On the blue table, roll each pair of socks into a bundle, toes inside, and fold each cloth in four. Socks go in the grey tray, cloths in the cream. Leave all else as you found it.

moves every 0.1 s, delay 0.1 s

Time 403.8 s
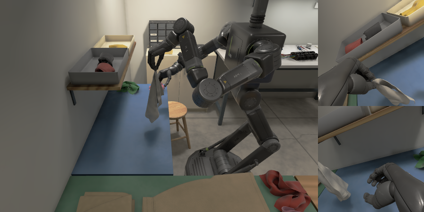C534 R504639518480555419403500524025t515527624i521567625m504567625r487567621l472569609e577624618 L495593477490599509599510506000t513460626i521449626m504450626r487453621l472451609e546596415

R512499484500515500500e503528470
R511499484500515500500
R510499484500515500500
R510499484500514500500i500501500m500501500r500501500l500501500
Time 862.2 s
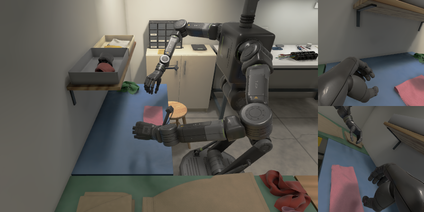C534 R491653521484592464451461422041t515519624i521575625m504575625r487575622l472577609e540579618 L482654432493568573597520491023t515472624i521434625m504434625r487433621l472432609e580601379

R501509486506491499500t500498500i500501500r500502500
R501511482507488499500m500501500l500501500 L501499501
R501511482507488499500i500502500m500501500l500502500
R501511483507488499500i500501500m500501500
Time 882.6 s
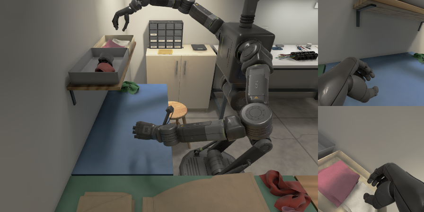C534 R440569574476597498403476493026t514526624i521567625m504568625r487568622l472569610e545539612 L482653432493568573597520491023t515472624i521434625m504434625r487433621l472432609e580601379

R515496517
hold
R501499500500500499500
hold
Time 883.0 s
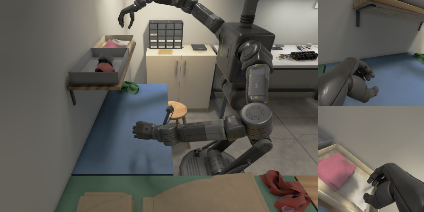C534 R446567582480598498402479494026t514526624i521567625m504568625r487568622l472570610e550539618 L482653433493568573597520491023t515472624i521434625m504434625r487433621l472432609e580601379

hold
R491504492t501503500i500498500m500498500r500497500l500497500e492497490
R482508483t501504499i500499500m501500500r500495500l500495500
R477511477t501508498i500497499m500499499r500495500
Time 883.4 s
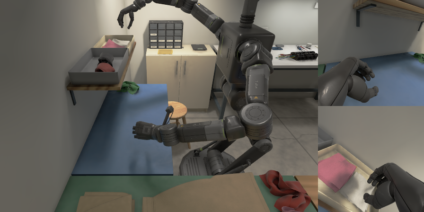C534 R445568580480598498402480494025t515527624i521567625m504567625r487568622l472569610e548539616 L482653433493568573597520491023t515472624i521434625m504434625r487433621l472432609e580601379

R476511477t500504500i500496500m500496500l500496500
R477511478r500495500l500495500
R479510480
R483510485t500502500i500496500m500496500
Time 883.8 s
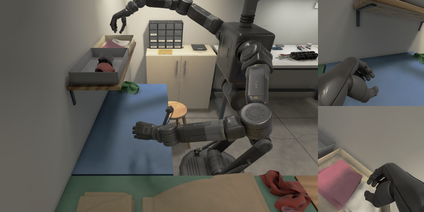C534 R434573570481598499402481494016t515532624i521563625m504564625r487562622l472563610e539541605 L482654432493568573597520491023t515472624i521434625m504434625r487433621l472432609e580601379

R486511490t500503500i500496500m500496500r500498500l500498500
R488512493t500504500i500496500m500496500
R488513493t500502500i500499500m501500500
R491513497t500507498i500497499m500499500
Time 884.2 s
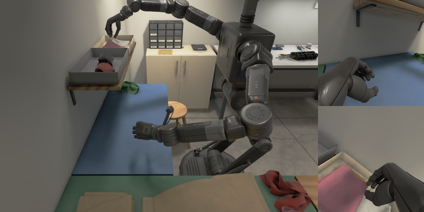C534 R427578564481598498402481494009t515535624i521559625m504559625r487558622l472560610e532544597 L482654432493568573597520491023t515472624i521434625m504434625r487433621l472432609e580601379

R494513500t499500500i501500500m500500501
R496513502t500504499i500497500m500498500r500496500l500496500
R496513501t501507498i500496499m500497499e496505495
R496511502t500499500i500501500m500499499r500498500l500499500
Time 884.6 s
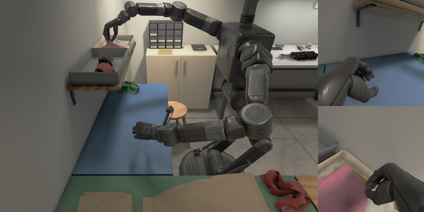C534 R423585563481598498402481494005t515538623i521557625m504559626r487557622l472559610e530548594 L482654432493568573597520491023t515472624i521434625m504434625r487433621l472432609e580601379

R495510502t500496501i500502500r500503500l501503500
R494510502i500502501m500500501
R495509502i500501501m500501501r500501500l500501500
R498506502t500503499i500498499m500499500r500496500l500496500
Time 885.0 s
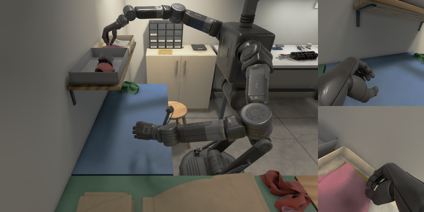C534 R420590563480598498402480494005t515537624i521557625m504557625r487557622l473559610e528551592 L482654432493568573597520491023t515472624i521434625m504434625r487433621l472432609e580601379

Rt501507498i500496498r500495500
R501500501t500505499i500497499
hold
Rt500501500
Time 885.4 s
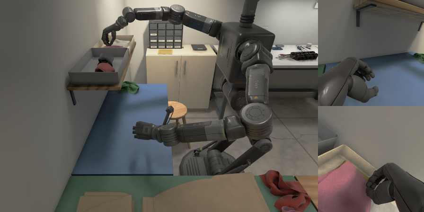C534 R419592564480598499402480494000t516542622i521555624m504557625r487553622l473555610e527552591 L482654432493568573597520491023t515472624i521434625m504434625r487433621l472432609e580601379

Rl500499500
Rt500499500r500499500
R502498501i500501500
R502491502500500502500t500497501r500501500l500501500
R503484502500500503500t500495502i500503501m500501501r500505500l500504500
R504480502500500503500t500494502i500503501m500502501r500507500l500505499
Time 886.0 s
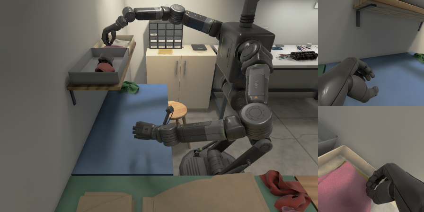C534 R419590564479598499402479494000t515541623i521555624m504557625r487552622l473554610e528552592 L482654432493568573597520491023t515472624i521434625m504434625r487433621l472432609e580601379

R505480503500500503500t500494501i500504501m500503500r500507500l500505499
R512479508l500505500
R519477514
R522475516t500498500i500502500m500502500r500502500l500504500e518483520
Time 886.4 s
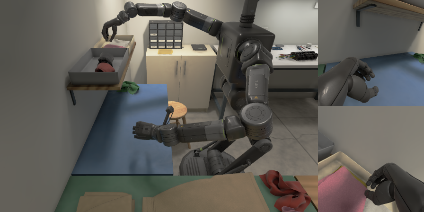C534 R421582565476597499403476494010t515534624i521559626m504559625r487560622l473560609e530547596 L482654432493568573597520491023t515472624i521434625m504434625r487433621l472432609e580601379

R524477517t500498500i500502500m500502500r500502500l500503500
R529483517499500499500t500497500i500503500m500503500r500503500l500503500
R535490518500500497500
R538493518500500497500t500496500i500503500m500504500r500503500l500503500
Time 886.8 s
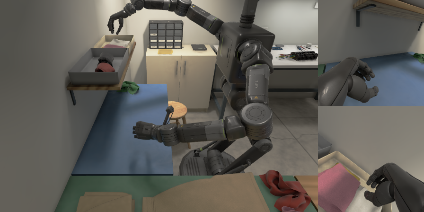C534 R432573572476597499403476494014t515532624i521562626m504562625r487562622l473565609e539541606 L482654432493568573597520491023t515472624i521434625m504434625r487433621l472432609e580601379

R538493519500500497500t500498500m500502500e527494527
R538494519500500496500t500496500i500504500m500504500r500503500l500504500e527494524
R535494516500500496500
R522496510t500498500i500502500
